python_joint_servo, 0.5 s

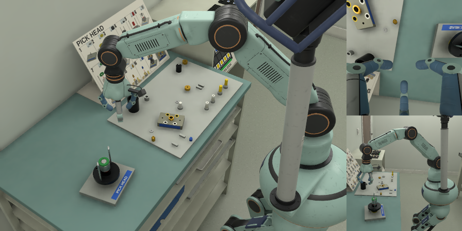R joints -35 36 71 -5 66 -46, 481 341 142, 0 0 -100, 12 99 0, 54, tips 0 -35 136, 30 18 136, -30 17 136. Torso joints 258. Base. Camera -285 889 1041, 49 -52 -70, -72 -69 1
arm.servo_j([-0.613, 0.627, 1.237, -0.093, 1.155, -0.800])
arm.gripper.move(0.054)
arm.move_thumb(0.000, -0.035, 0.136)
arm.move_index(0.030, 0.018, 0.136)
arm.move_middle(-0.030, 0.017, 0.136)
torso.move(0.258)
base.move(0.000, 0.000, 0.000)

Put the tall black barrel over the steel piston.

arm.servo_j([-0.411, 0.674, 1.199, -0.070, 1.130, -1.008])
arm.move_index(0.030, 0.017, 0.136)
